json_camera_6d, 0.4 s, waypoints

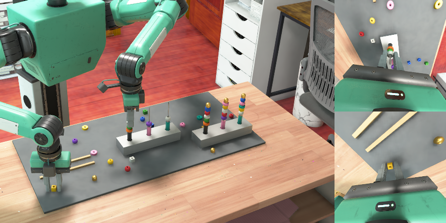R -344 228 1481, -4 84 55, 100 0 7, 23. L -123 33 1621, -5 84 54, -14 -54 83, 19. Camera 1035, 4 -84 -54
{"right": {"position": [-0.344, 0.228, 1.481], "rotation": [-0.058, -0.548, 0.834, 0.997, 0.003, 0.071], "gripper": 0.023}, "left": {"position": [-0.123, 0.033, 1.621], "rotation": [-0.989, 0.039, -0.144, -0.141, -0.541, 0.829], "gripper": 0.019}}

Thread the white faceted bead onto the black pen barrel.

{"right": {"position": [-0.344, 0.228, 1.481], "rotation": [-0.058, -0.547, 0.835, 0.998, 0.001, 0.070], "gripper": 0.020}, "left": {"position": [-0.122, 0.032, 1.621], "rotation": [-0.989, 0.039, -0.144, -0.142, -0.541, 0.829], "gripper": 0.030}}
